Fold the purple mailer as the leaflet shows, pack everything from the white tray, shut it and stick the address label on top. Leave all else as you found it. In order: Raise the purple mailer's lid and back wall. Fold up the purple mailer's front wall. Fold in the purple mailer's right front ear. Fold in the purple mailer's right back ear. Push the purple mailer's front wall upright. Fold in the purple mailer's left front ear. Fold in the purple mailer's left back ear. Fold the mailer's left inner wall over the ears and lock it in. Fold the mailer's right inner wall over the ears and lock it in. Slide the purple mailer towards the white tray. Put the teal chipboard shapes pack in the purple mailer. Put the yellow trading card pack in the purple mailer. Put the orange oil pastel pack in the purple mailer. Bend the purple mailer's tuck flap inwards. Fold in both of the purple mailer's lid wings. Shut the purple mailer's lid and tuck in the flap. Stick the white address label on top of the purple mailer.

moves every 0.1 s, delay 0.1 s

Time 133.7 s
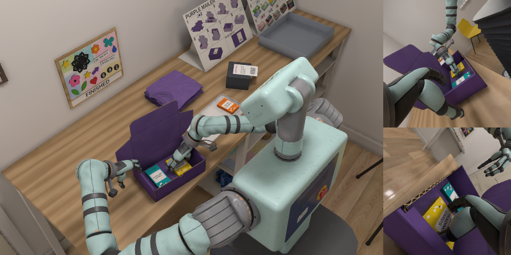C547 R496791469489598514421500439061t513503605i518578606m503578605e589756494 L457762434511598514437518424064t512499604i518423606m503423606e459736345

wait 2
Rt501507500i500496501m500497500
Rt500502500i500499500m500499500
R501498500t500499500i500501500m500501500
R501496500t500499500i500501500
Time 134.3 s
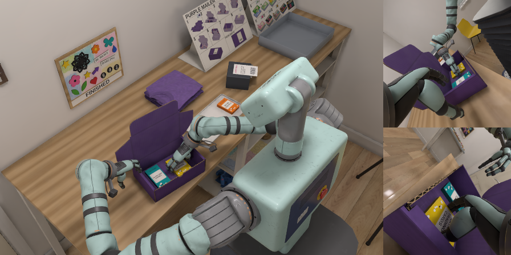C547 R497791469489598514421500439063t513503605i518578605m503579605e589757494 L457762434511598514437518424064t512499604i518423606m503423606e459736345

R501484500t500498500i500502500m500502500
R501469500t500498500i500503500m500503500
R501457500t500494500i500505500m500506500
R504451501t500494500
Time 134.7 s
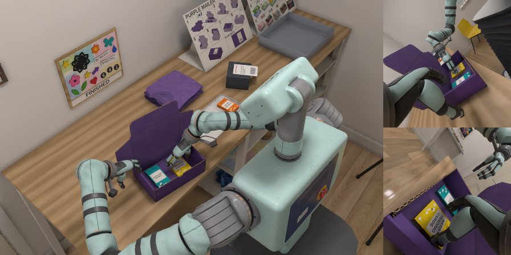C547 R496779470489598514421500439070t513500605i518582606m503582605e587752498 L457762434511598514437518424064t512499604i518423606m503423606e459736345

R516458511t500495500m500503500
R528470523500499499500t500497500e522484520
R536484532500497500500e534490517
R539496536499495500500e542492513
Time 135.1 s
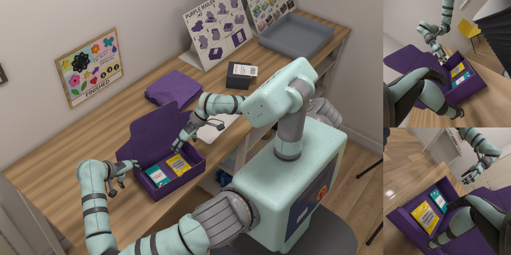C547 R506766478489598514422500438078t513494605i518585606m503585605e595744507 L457762434511598514437518424064t512499604i518423606m503423606e459736345

R540501538499495499500e543492509
R539501538500495499500
R539502537500495500500
R538501538500495500500
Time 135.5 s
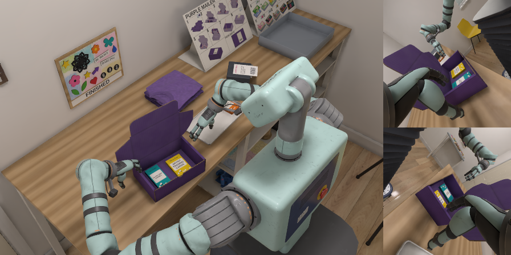C547 R523767495488598513427500432078t513494605i518585606m503585605e614740510 L457762434511598514437518424064t512499604i518423606m503423606e459736345

R533501542500495499500e528490501
R526502546500496499500
R522502548
R520502549501498500500
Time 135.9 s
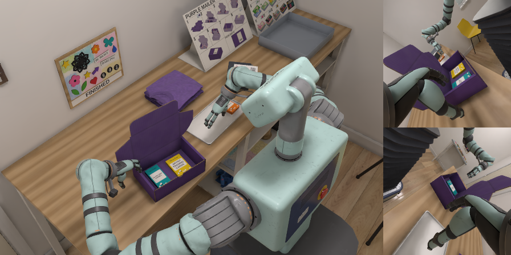C547 R535768514487599511431499428078t513494605i518585606m503585605e624736511 L457762434511598514437518424064t512499604i518423606m503423606e459736345

R519501550501497500500
R519501549
R518501549501498499500
R518501549501498499500
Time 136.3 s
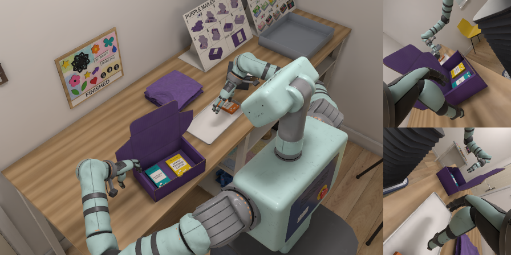C547 R543769537487599511434499425078t513494605i518585606m503585605e623732513 L457762434511598514437518424064t512499604i518423606m503423606e459736345

R519501549501498500500
R518501546501498500500
R511500527
R503499508
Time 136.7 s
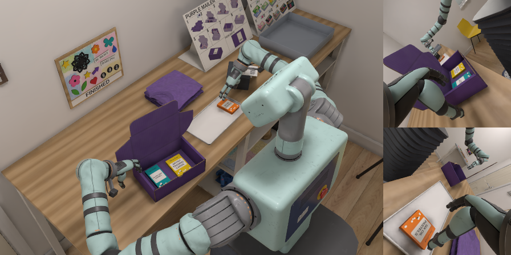C547 R550770555486598510436499423078t513494605i518584606m503585605e616728516 L457762434511598514437517424064t512499604i518423606m503423606e459736345

hold
hold
hold
hold
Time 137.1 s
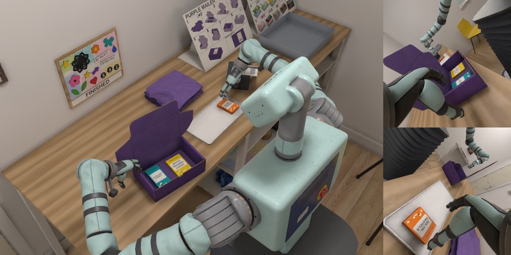C547 R550770555487598511436500423078t513494605i518584606m503585605e616728516 L457762434511598514437518424064t512499604i518423606m503423606e459736345

R500499499
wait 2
R501517498500499500500t500502500i500498500m500498500
R502535498t500509502i500494501m500497500
R502538498t500501500i500499500m500498500
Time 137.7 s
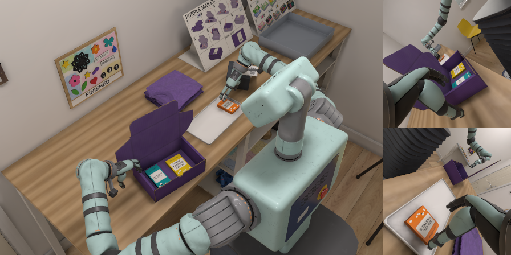C547 R550778555487599511437500423074t513496605i518582606m503583605e614731514 L457762434511598514437518424064t512499604i518423606m503423606e459736345

R501532498t500511501i500494501m500497500
R501525498t501523500i500486501m500492500
R501518499t500501500i500499500m500499500
R501509499t500490499i500506499m500502500
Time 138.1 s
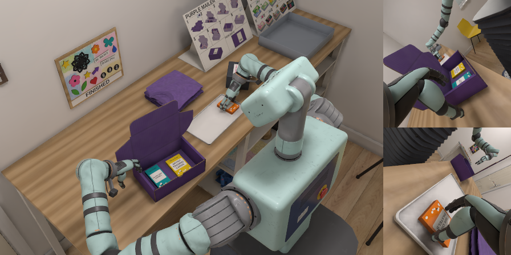C547 R550790555487599511437500423055t513508606i518576607m503578606e611736512 L457762434511598514437518424064t512499604i518423606m503423606e459736345

Rt500485498i500508499
Rt500491498i500507498
R500499499t500497499i500503499
Rt500508502i500494501m500496500
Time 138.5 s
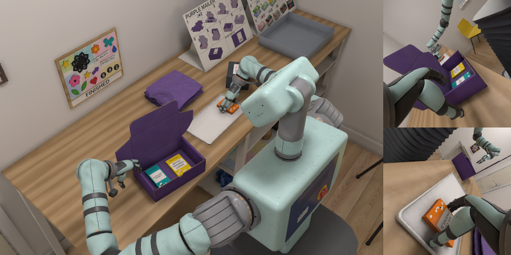C547 R550791555487599511437500423074t513496605i518584605m503582605e611737512 L457762434511598514437518424064t512499604i518423606m503423606e459736345

Rt500517502i500488502m500493500
R501496498
R500486496t500510501i500492501
R499475491500501500500t500504499i500496500m500498500
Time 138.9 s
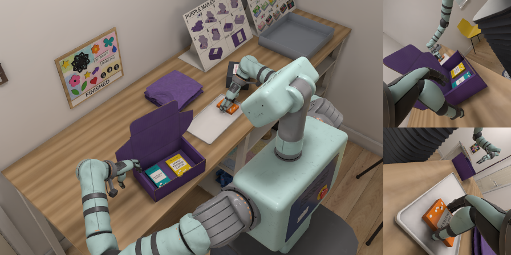C547 R550789554487599511437500423055t513508607i518576607m503576606e612736512 L457762434511598514437518424064t512499604i518423606m503423606e459736345

R497473475500503500500t500500499i500498500m500499500
R495477457500505500500
R494480448500506500500t500503500i500498500m500499500
R493481447500506501500t500504500i500497500m500498500
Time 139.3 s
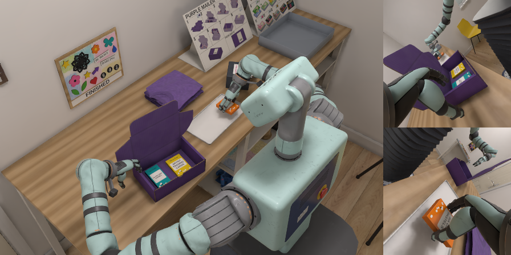C547 R548779538488598513431501427056t513507606i518575607m503576606e626736510 L457762434511598514437518424064t512499604i518423606m503423606e459736345

R492482448499506501500
R491482449498505500500e514502494
R487484450499505500500
R482486451499505501500t500504499m500498499
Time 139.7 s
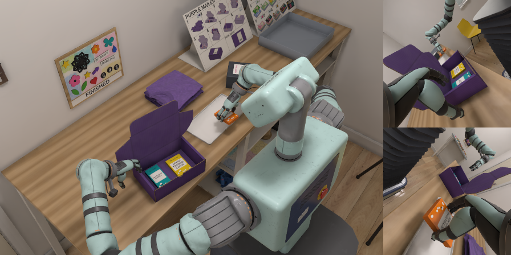C547 R544772516489598514425501433055t513507606i518575606m503575606e633736508 L457762434511598514437518424064t512499604i518423606m503423606e459736345

R476488453499504501500
R471489454499504500500t500505500
R468490457499504500500t500507500i500495499m500496500e467511504
R465492460e461514502
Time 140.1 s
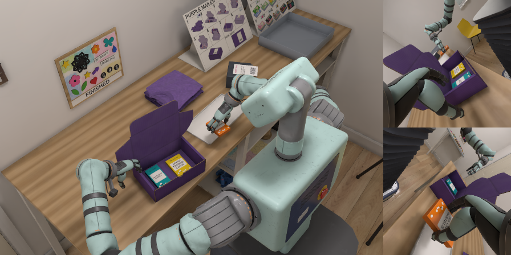C547 R532768497490599514421501439055t513507605i518574606m504575605e624738509 L457762434511598514437517424064t512499604i518423606m503423606e459736345

R462494463500501501500e455512501
R459494465t500508499i500495500m500496500e451510498
R458496467e448509495
R457497467e449508491
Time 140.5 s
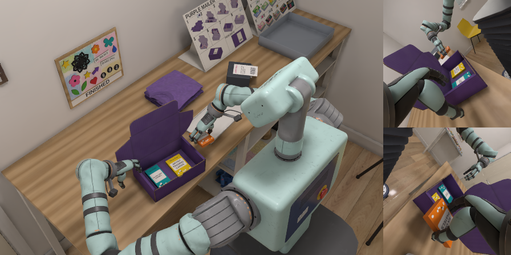C547 R514766481490598514420501439054t513507605i518574606m504574605e602743509 L457762434511598514437517424064t512499604i518423606m503423606e459736345

R457499467t500510500i500494500m500495500e449506488
R458498468e451504484
R458498468
R458499468
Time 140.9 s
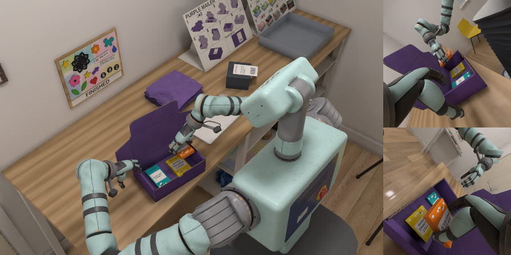C547 R495766467490599514421501439054t513507605i518573606m503573605e580744502 L457762434511598514437518424064t512499604i518423606m503423606e459736345

R460504469
R464509473
R479506484
R494501495
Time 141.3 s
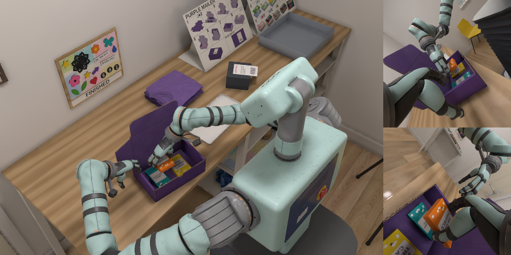C547 R480769456490598514421501439054t513507605i518573606m503573605e566744493 L456762433511598514437518424064t512499604i518423606m503423606e459736345

hold
hold
hold
hold
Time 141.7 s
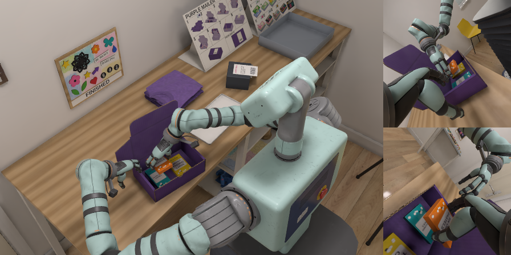C547 R480769456490598514421501439054t513507605i518573606m503573605e566744493 L457762434511598514437518424064t512499604i518423606m503423606e459736345

hold
R502498501
hold
hold
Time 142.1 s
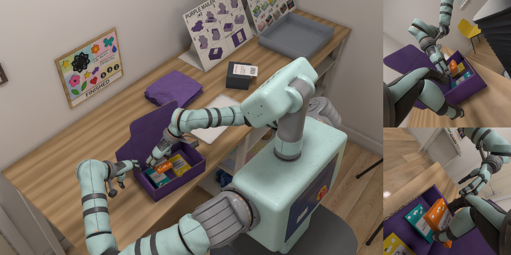C547 R480769456490598514421501439054t513507605i518573606m503573605e566744493 L457762434511598514437518424064t512499604i518423606m503423606e459736345

hold
Rt501511499i499494500m500495499
R501508500
R501523500
R501532500499499500500
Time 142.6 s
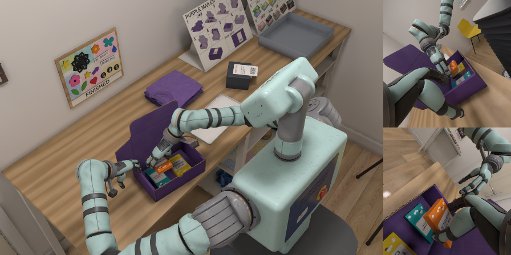C547 R480772456490598514421501439053t513507605i517573606m503573605e567746492 L457762434511598514437518424064t512499604i518423606m503423606e459736345

R501532501e507517488
R501527501e506514489
R501518499
R501510500
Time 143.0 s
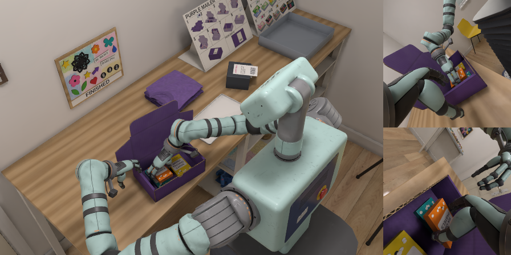C547 R479786456490599513421500438053t514507605i517573606m503573605e570752488 L457762434511598514437518424064t512499604i518423606m503423606e459736345

R502503500
R502499500
Rt499511500
hold
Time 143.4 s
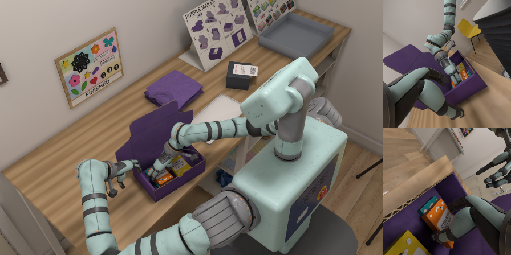C547 R479787456489599513421500438053t514507605i517573606m503573605e570752488 L457762434511598514437518424064t512499604i518423606m503423606e459736345

Rt499505500i500497500m500497500
R501498500t501500500i500501500m500500501
Rt501499500m500501500
R501497500t501499500i500502500m500502500
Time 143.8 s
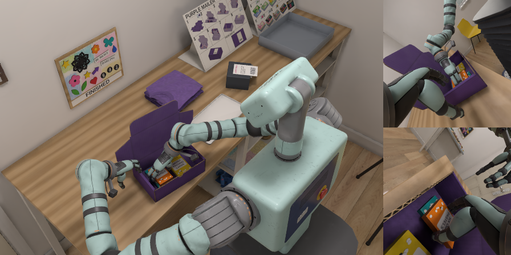C547 R479787456490599513421500439055t513506605i517574605m503574605e570752488 L457762434511598514437518424064t512499604i518423606m503423606e459736345

R501490500t500498500i500502500m500502499
R501479500t500497500i500503500m500503500
R502469500t499494500i500505500m500505500
R502461500
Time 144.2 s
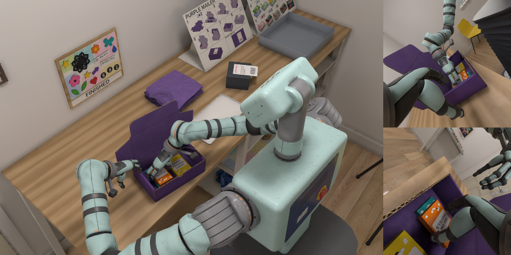C547 R479782456490599513421500438060t514503605i517577606m503576605e569749490 L457762434511598514437518424064t512499604i518423606m503423606e459736345

R501466500i501503500
R501482500
hold
hold
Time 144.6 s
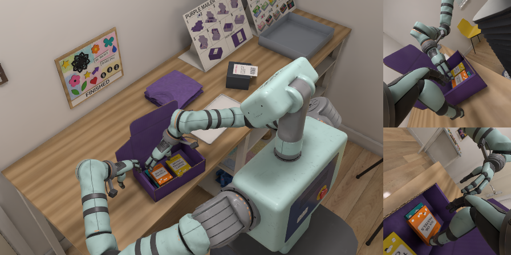C547 R479771456490599513421500438068t513499605i518580606m503580605e567745492 L457762434511598514437518424064t512499604i518423606m503423606e459736345

hold
R513480502494501504500t500497499i500502499m500503500
R526463505487502507500
R532469513484502508500i500502500
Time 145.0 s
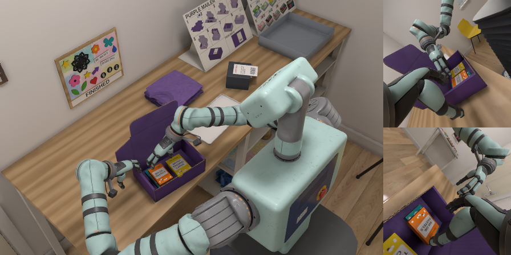C547 R484763457485599505420490440072t513497604i518581605m503582605e572746496 L456762433511598514437518424064t512499604i518423606m503423606e459736345

R532483522484503508500t500499500e544516510
R531489526484503508500
R530491526483503508500
R531491526484502508500
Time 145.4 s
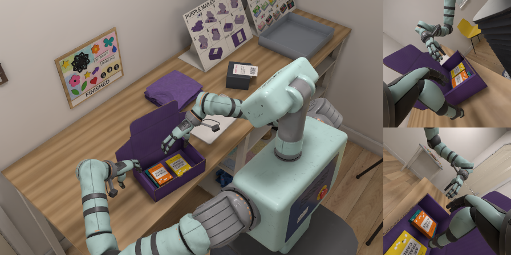C547 R497757467472594482421467449074t513496604i518583605m503583605e592752500 L457762434511598514437518424064t512499604i518423606m503423606e459736345

R531491525484502508500
R531490525484503508500e540511492
R531491526484503508500 L504499502
R531492526484503508500 L520501510499503503500
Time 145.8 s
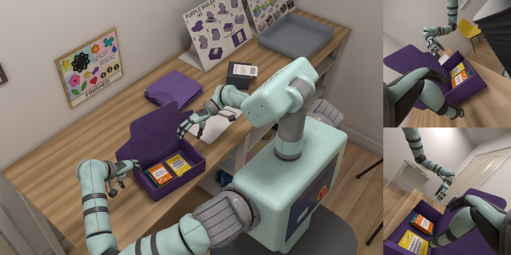C547 R510753477460583462424447462074t513496604i518583605m503583605e611756498 L457762434511598514437518424064t512499604i518423606m503423606e459736345

R528491525484503508500 L538504519498505505500
R516488522484502509500 L545505523497506506500
R503486520483502509500 L546505523497506507500
R496485518484503508500 L545506523497506506500
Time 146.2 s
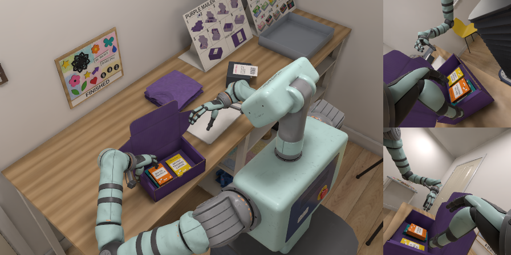C547 R516748487449566445431430481074t513496604i518583605m503583605e618759493 L475765443503600509430508429064t512499604i518423606m503423606e459739354

R495484518484503508500 L545506522498506506500e505510534
R495483517484503508500 L544507522498505505500e509511534
R495484517485503508500 L544509522499504503500e511511534
R496484516485503508500 L543512522e515513532
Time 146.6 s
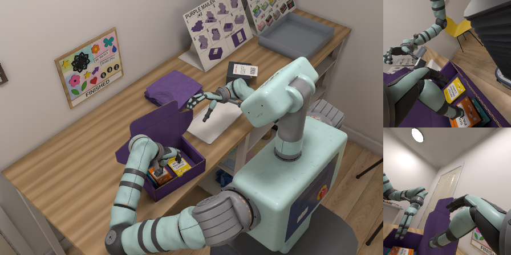C547 R513741495440544434439420502074t513496604i518583605m503583605e613762491 L494769454496600505424500435064t512499604i518423606m503423606e462743369

R494485515485503508500 L540514521e517516528
R484490508491502505500 L525516511e515514514
R474496498 L509517501e510512500
R470497487500500500500 L502514495e507510495
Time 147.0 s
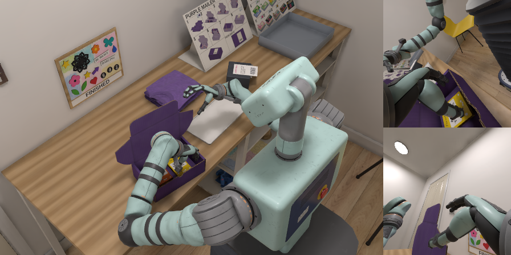C547 R507736499435530430446417515074t513496604i518583605m503583605e604763489 L505777460496600505424500435064t512499604i518423606m503423606e468749376

R471498480 L502510494
R473499478 L503505494
R475498479 L503501495500500501500
R485498487 L503500497
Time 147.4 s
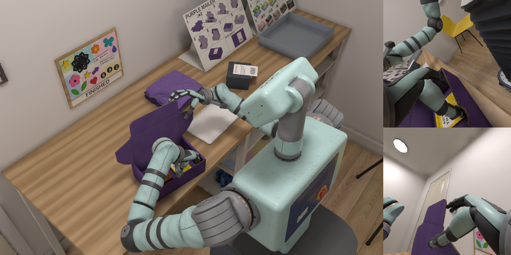C547 R494736490436530430446417515074t513496604i518583605m503583605e595764487 L506780458496600506424500435064t512499604i518423606m503423606e469751374

hold
R501499499
hold
Li500499500
